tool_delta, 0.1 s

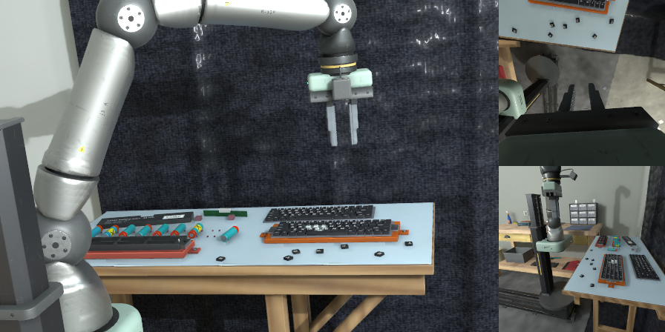R 144 277 1337, 0 100 0, 100 0 -3, 25. Camera 548, -2 23 97, 99 10 0

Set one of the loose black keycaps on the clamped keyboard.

R523514546500500480500
